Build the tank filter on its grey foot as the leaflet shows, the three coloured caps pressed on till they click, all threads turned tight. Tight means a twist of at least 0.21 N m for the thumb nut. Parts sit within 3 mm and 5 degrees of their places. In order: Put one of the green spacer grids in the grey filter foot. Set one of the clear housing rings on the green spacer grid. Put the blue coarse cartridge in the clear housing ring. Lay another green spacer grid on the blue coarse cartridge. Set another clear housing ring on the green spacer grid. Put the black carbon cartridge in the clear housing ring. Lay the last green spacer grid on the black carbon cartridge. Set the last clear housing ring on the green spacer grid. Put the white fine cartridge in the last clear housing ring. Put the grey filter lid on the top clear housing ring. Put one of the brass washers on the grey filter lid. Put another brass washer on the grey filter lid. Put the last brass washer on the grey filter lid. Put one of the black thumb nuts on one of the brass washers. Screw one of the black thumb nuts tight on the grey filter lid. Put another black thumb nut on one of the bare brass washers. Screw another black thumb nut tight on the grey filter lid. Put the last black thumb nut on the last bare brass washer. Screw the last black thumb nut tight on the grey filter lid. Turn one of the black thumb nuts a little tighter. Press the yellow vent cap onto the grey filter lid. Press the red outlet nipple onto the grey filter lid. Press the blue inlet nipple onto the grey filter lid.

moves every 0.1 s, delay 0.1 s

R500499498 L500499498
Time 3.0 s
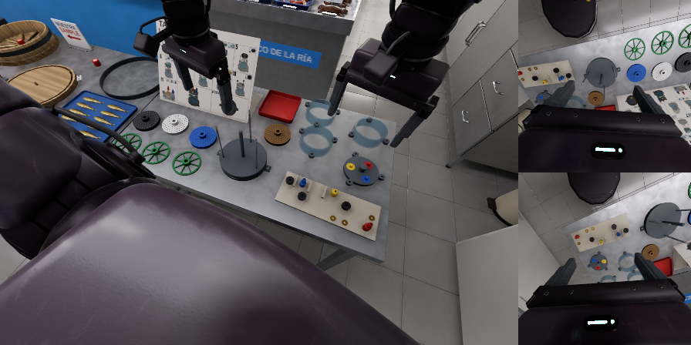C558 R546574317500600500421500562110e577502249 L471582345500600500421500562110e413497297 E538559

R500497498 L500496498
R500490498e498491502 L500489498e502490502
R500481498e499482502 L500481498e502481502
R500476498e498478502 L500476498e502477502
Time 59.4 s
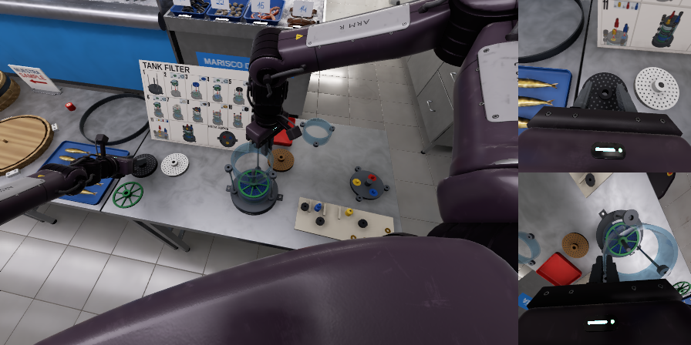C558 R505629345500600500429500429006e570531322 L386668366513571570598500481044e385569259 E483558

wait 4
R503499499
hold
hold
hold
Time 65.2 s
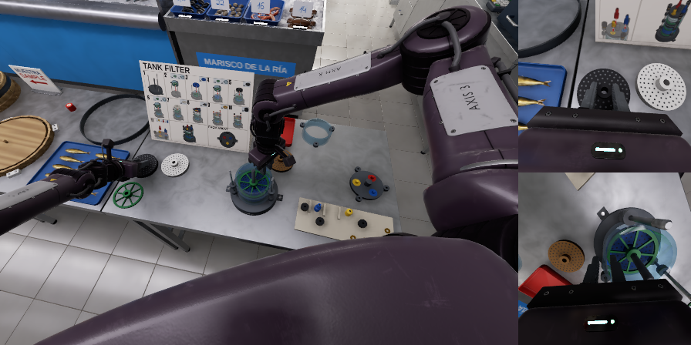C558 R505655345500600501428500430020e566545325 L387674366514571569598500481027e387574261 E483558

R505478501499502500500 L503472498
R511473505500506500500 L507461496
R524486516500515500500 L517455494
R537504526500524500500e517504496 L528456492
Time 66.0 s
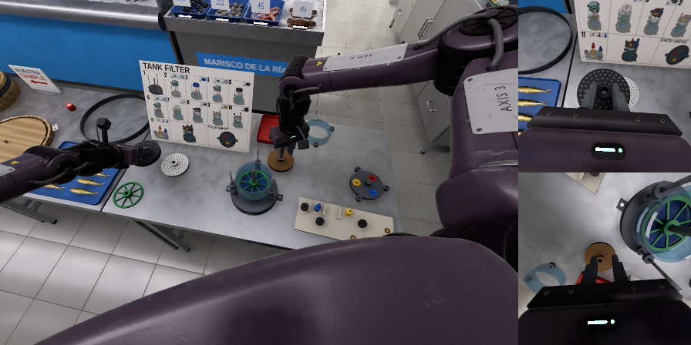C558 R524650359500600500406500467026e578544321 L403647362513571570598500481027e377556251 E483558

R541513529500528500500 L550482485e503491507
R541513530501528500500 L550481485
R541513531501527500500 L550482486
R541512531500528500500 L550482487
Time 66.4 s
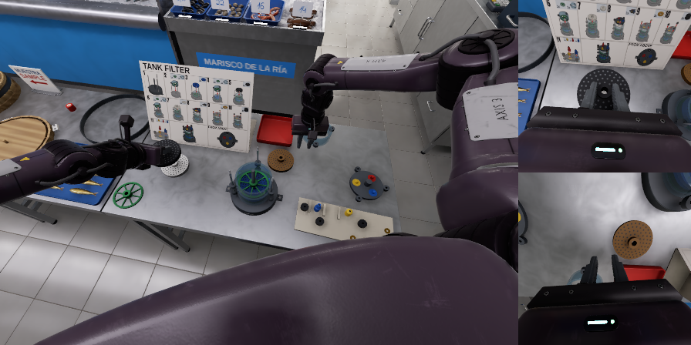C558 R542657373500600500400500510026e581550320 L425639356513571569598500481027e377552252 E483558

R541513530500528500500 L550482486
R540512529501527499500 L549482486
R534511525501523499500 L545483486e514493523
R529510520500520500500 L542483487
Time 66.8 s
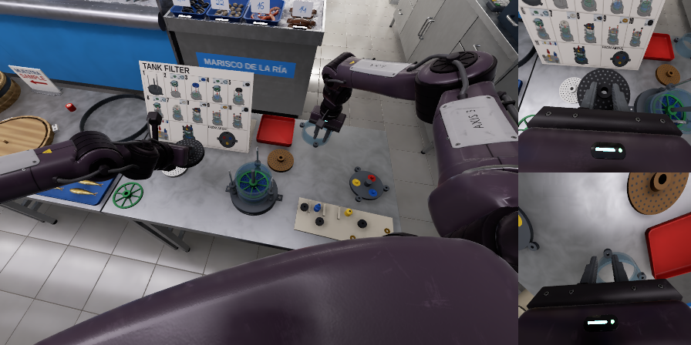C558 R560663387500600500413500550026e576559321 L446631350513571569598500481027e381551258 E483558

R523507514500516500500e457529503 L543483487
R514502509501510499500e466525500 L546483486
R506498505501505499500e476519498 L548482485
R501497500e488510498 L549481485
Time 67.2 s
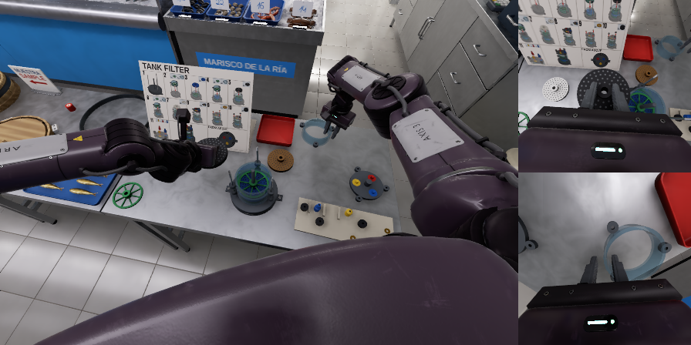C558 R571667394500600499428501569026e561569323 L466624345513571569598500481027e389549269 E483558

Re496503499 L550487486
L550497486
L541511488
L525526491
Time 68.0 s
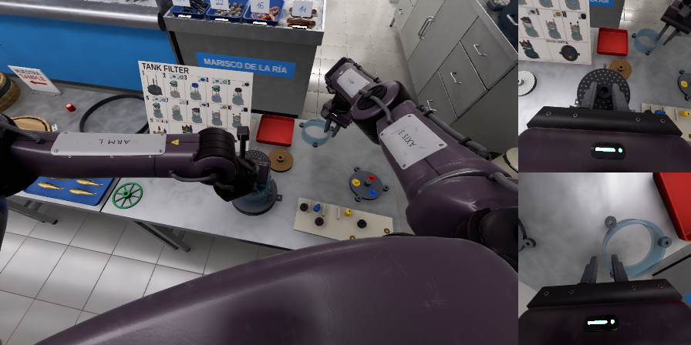C558 R571667396500600499429501570026e557572322 L495630337513571569598500481027e413555286 E483558

L500500498
hold
hold
hold
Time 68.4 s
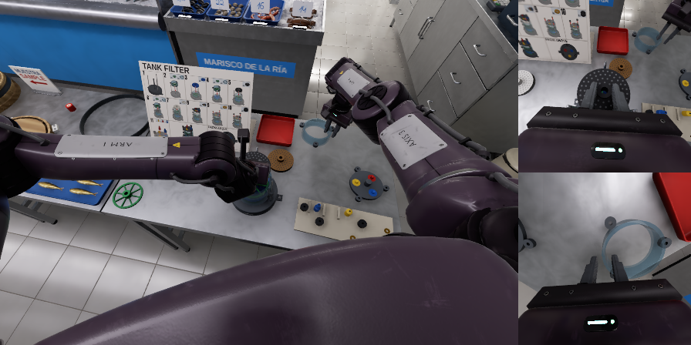C558 R571667396500600499429500570026e558572322 L495631337513571569598500481027e413556286 E483558

hold
L498499498
L498499497
hold
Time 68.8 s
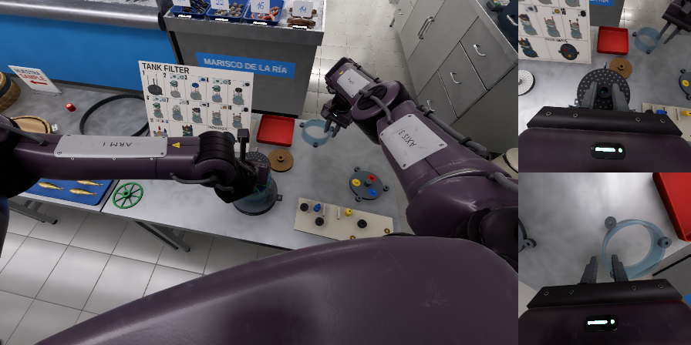C558 R571667396500600499429501570026e558572322 L495631337513571569598500481027e413556286 E483558

hold
hold
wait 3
L499503498
L499507498500500499500
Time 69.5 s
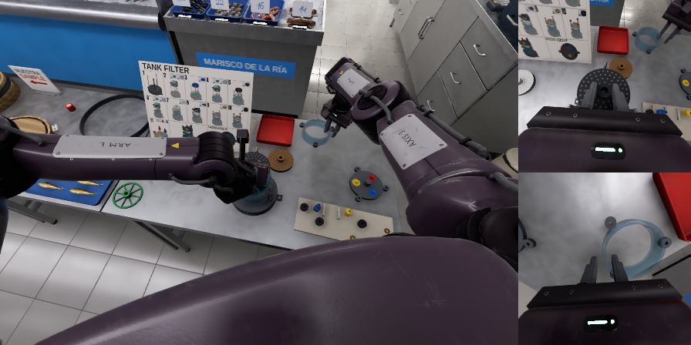C558 R571667396500600499429501570026e558572322 L495631336513571569598500481027e412556286 E483558

L499509498
L499510499
L499518499
L500525498
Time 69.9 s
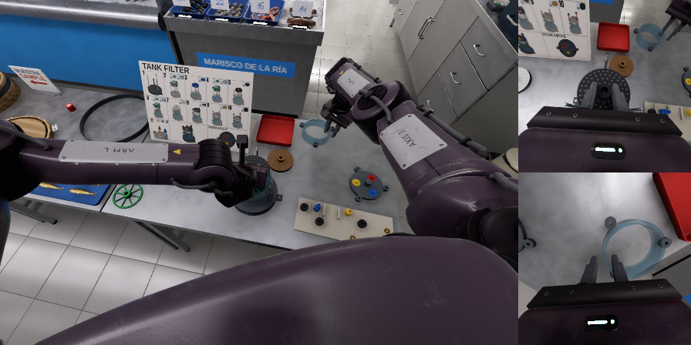C558 R571667396500600499429501570026e558572322 L495636336514571569598500481027e412557286 E483558

L499529498e508506502
L499529498
L500521498
L500512498
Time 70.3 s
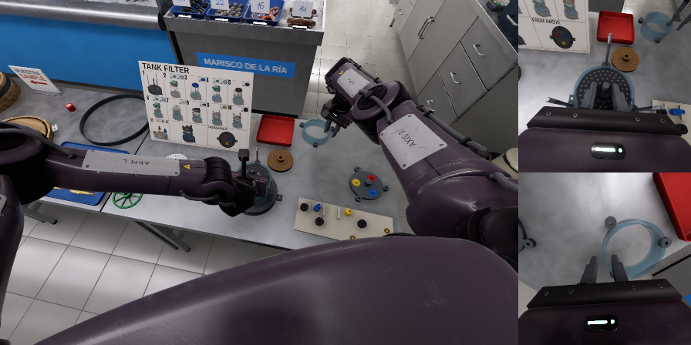C558 R571667396500600499429501570026e558572322 L495649336514571569598500481027e415560286 E483558

hold
L499500498
hold
hold
hold
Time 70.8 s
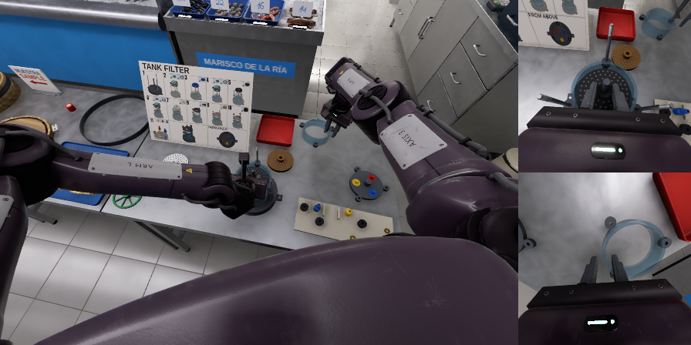C558 R571667396500600499429501570026e558572322 L495652336514571569598500481027e416561287 E483558

L499499499500500500513
hold
hold
hold
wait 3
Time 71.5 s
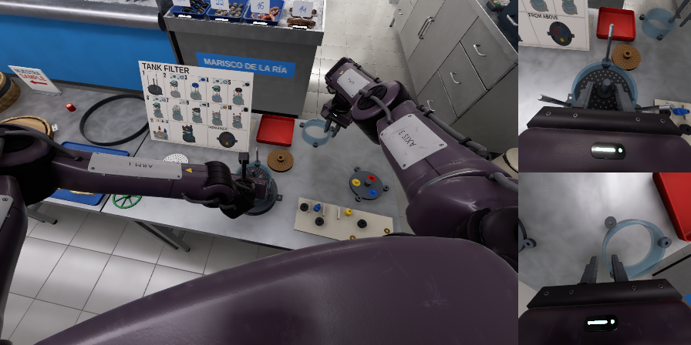C558 R571667396500600499429501570026e558572322 L494651336514571569598500481040e416561287 E483558

hold
L499495494
L498489488
L495481480
L490475472
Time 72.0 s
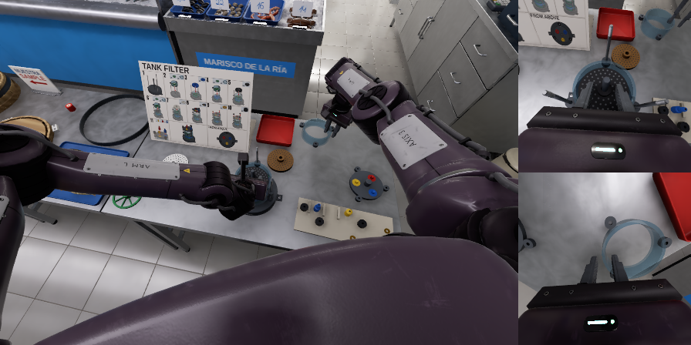C558 R571667396500600499429501570026e558572322 L494649334514571569598499481040e414561286 E483558

L478476469
L466484472
L457501483
L452516495
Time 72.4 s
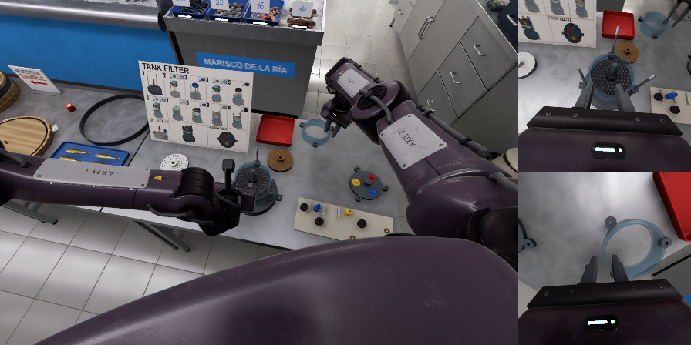C558 R571667396500600499429500570026e558572323 L485640322514571569598499481040e403557281 E483558

L450522502e472482480
Re499501500 L449521505e468500470
L449519506e466511462
L448518505501500500504e466516457
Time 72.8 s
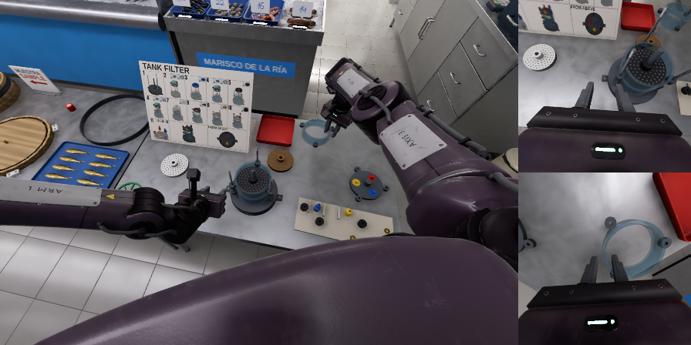C558 R571667396500600499429501570026e558572322 L464649323513571569598500481040e390550270 E483558

L447516505e470519454
L447515506e476518455
L448515507e482518458
L448514506e487514463
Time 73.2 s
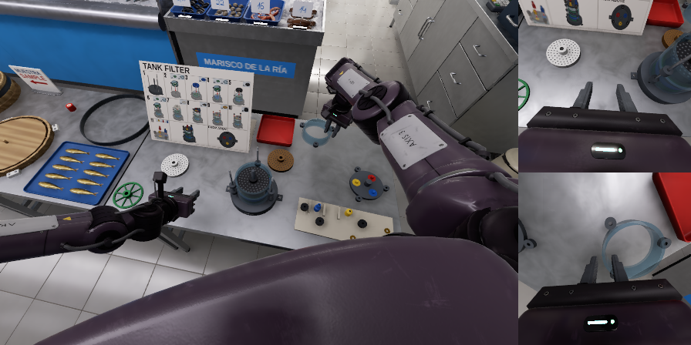C558 R571667396500600499429501570026e558572323 L441656326513571570598500481044e377558251 E483558

L447513506e491512468
L447512507e494509474
L447512506e497507483
L448511507
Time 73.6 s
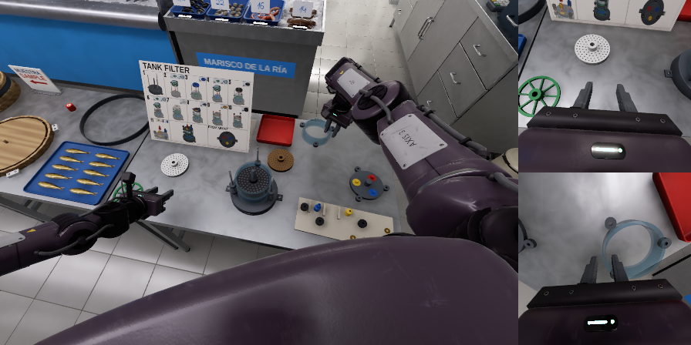C558 R571666396500600499429501570026e558572323 L418663329514571570598500481044e372563235 E483558

L447511507
L449510507
L452510506
L459508506
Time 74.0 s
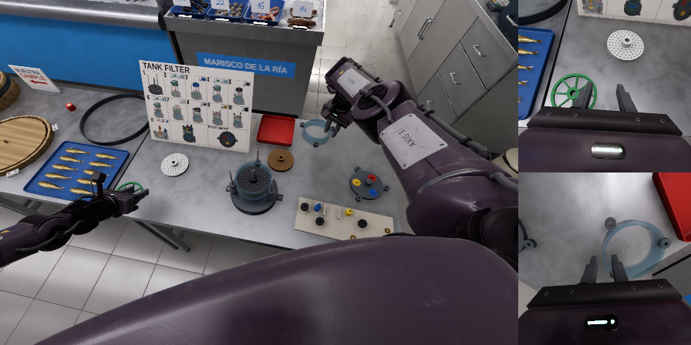C558 R571666396500600499429501570026e558572323 L395668333514570570598500481044e372564232 E483558

L471506503
L483503501
L493500500
L499499500
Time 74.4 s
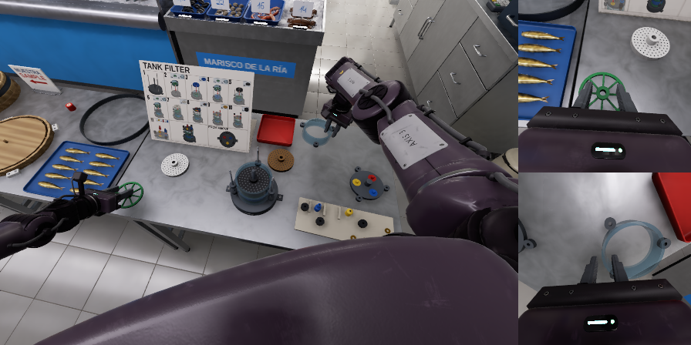C558 R571666396500600499429501570026e559572323 L381671334514570570598499481044e373565234 E483558

hold
hold
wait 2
L502499499
hold
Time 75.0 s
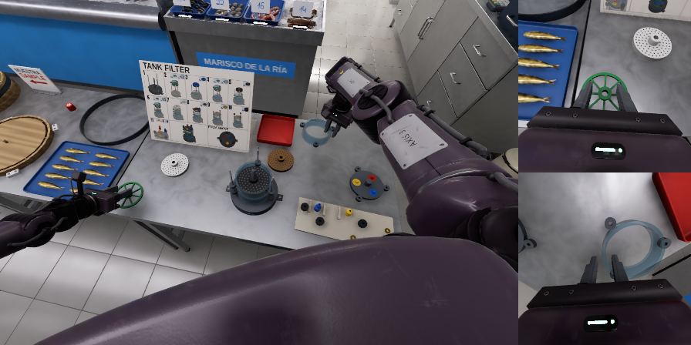C558 R571666396500600499429501570026e559572323 L381671335514570570598500481044e373565234 E483558

L502499499
hold
hold
hold
L501505499
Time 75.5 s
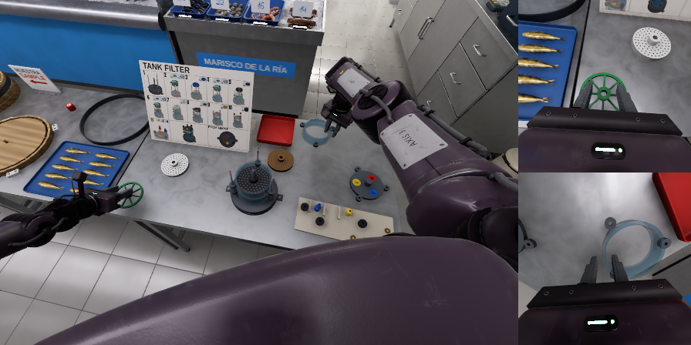C558 R571666396500600499429501570026e559572323 L381671335514570570598500481044e373565234 E483558

L501510499
L502511500
L501508500
hold
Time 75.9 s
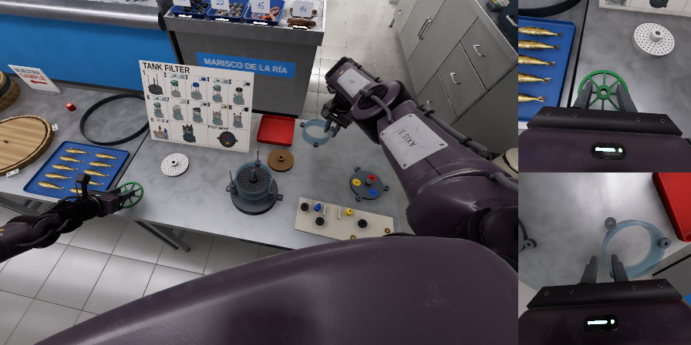C558 R571666396500600499429501570026e559572323 L381675335514570570598500481044e374568236 E483558

L500500499
hold
L500499499500500500475
hold
hold
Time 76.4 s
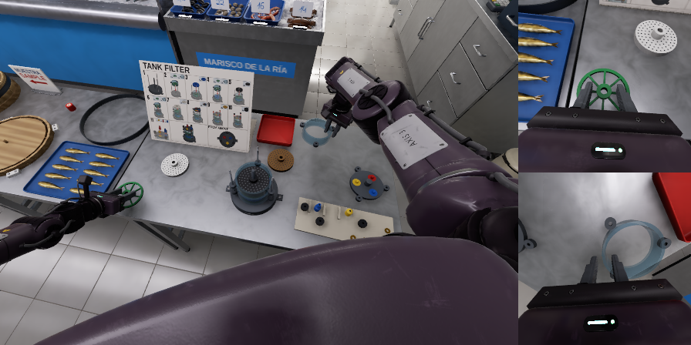C558 R571666396500600499429501570026e559572323 L381676335514570570598500481044e374569237 E483558

hold
hold
hold
L501499499500500501492
hold
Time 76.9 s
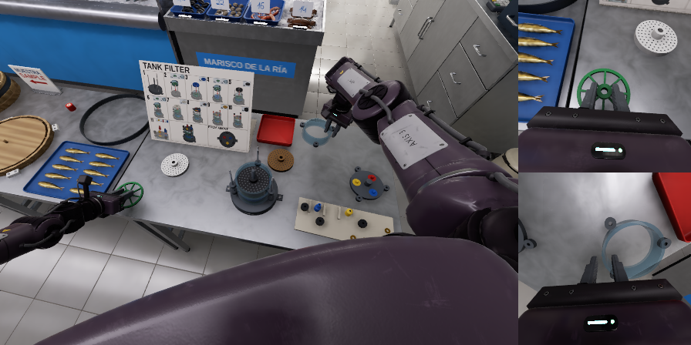C558 R571666396500600499429501570026e559572323 L381676335514571570598500481027e374569237 E483558

L501499499500500500500
hold
hold
L500493499
L500486499
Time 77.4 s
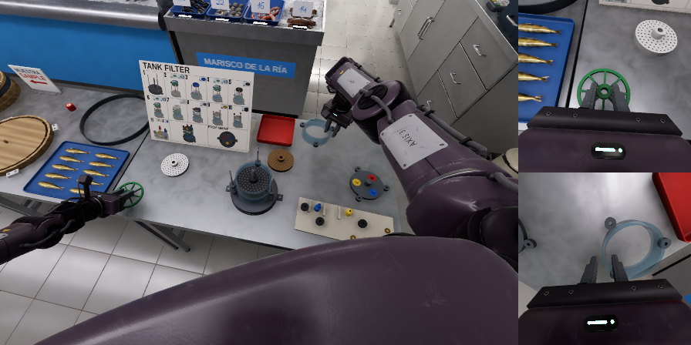C558 R571666396500600499429501570026e559572323 L381676335513571570598500481027e374568237 E483558

L502475499
L505464499
L511456499e494479487
L517453499e495479486
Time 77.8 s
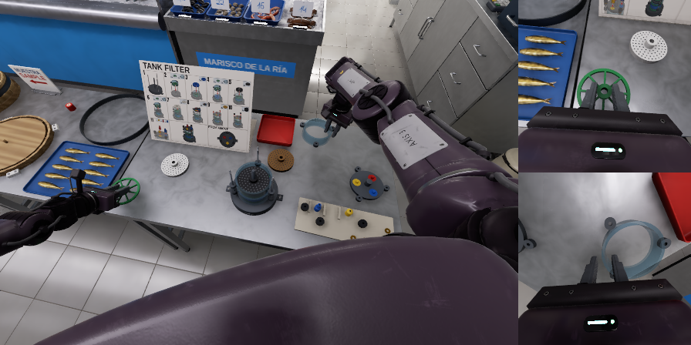C558 R571666396500600499429501570026e559572323 L382666335513571570598500481027e372563231 E483558

L526456500
L534460500
L540467500
L545473501
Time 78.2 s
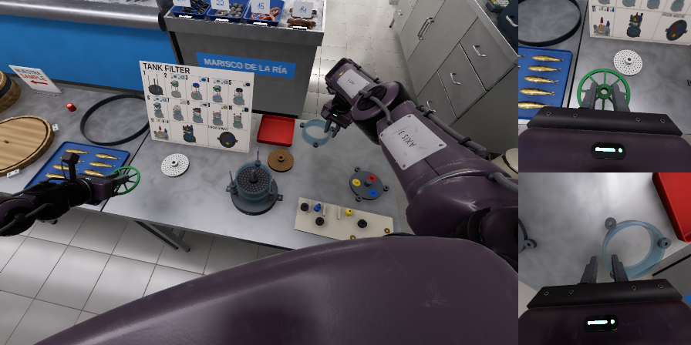C558 R571667396500600499429501570026e558572323 L393647335513571570598500481027e370556224 E483558

L548480500
L550484500e502496520
L551486500e503497524
L551486500e505500527
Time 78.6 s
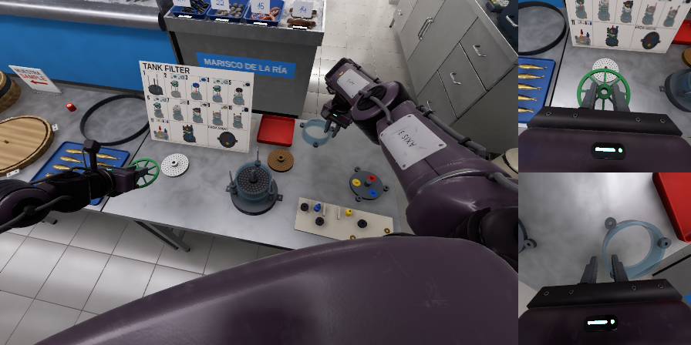C558 R571666396500600499429501570026e558572323 L413638336513571570598500481027e370554227 E483558

L551486499e506499530
L551486500
L551486500
L551487499
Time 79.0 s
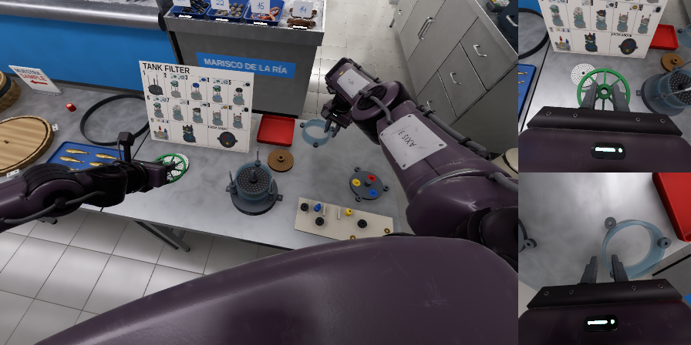C558 R571667396500600499429501570026e558572323 L435632336513571570598500481027e373553239 E483558

L550486500
L550486500e524496546
L550485499
L550485499
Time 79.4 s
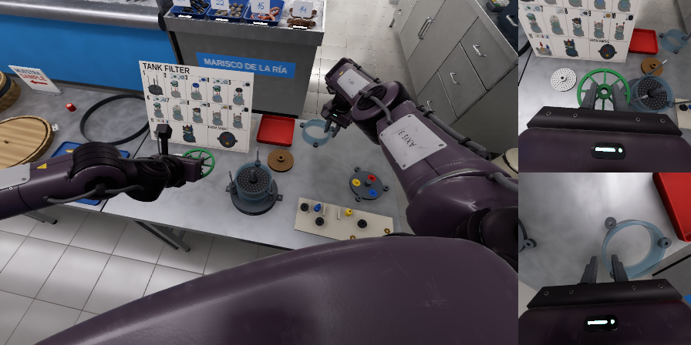C558 R571667396500600499429501570026e558572323 L458626336513571570598500481027e380553257 E483558

L551486500
L551489500
L549498499
L545509498e543509529
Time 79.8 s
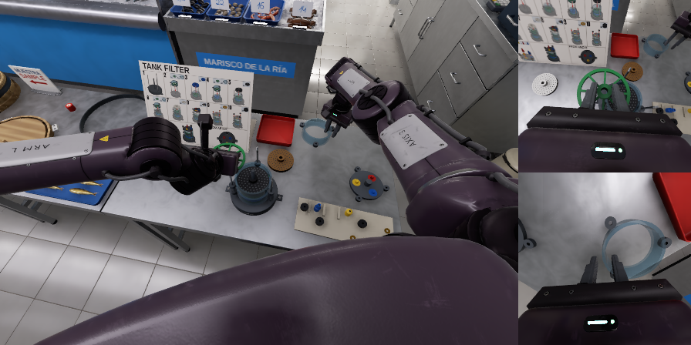C558 R571666396500600499429501570026e558572322 L477621337513571570598500481027e397553276 E483558

L532521498e531512518
L517529498e516514508
L505525498
L499516498
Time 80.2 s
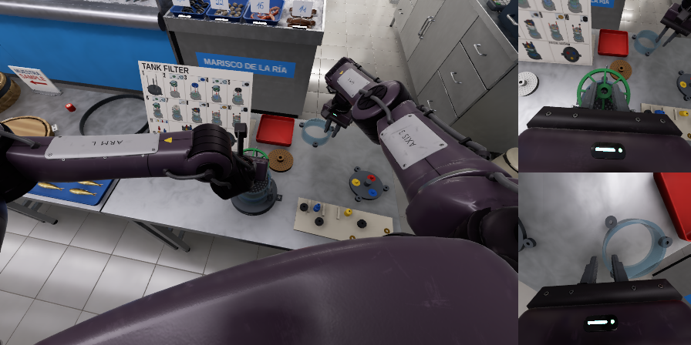C558 R571667396500600499429500570026e557572322 L494627337513571569598501481027e411558285 E483558

L498507498
hold
hold
hold
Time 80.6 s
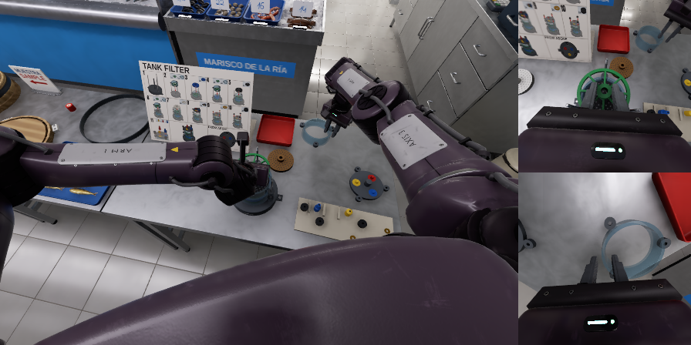C558 R571667396500600499429501570026e558572322 L495633337513571570598500481027e411560285 E483558

hold
hold
L498499498
hold
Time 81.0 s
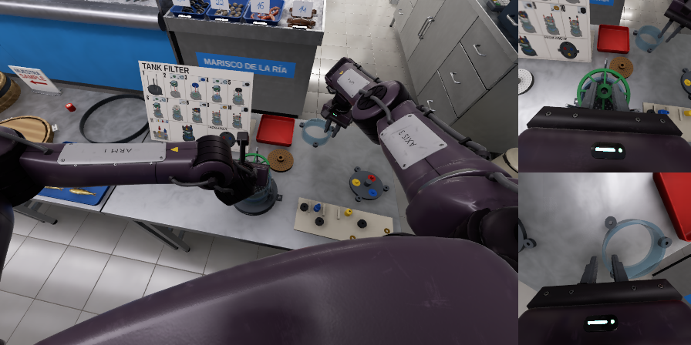C558 R571667396500600499429501570026e558572322 L495633337513571569598500481027e411560285 E483558

hold
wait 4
R498501494 L500502498
R498506493501500500500e503502499 L500506498500500499500
R498511493e501506498 L500508498
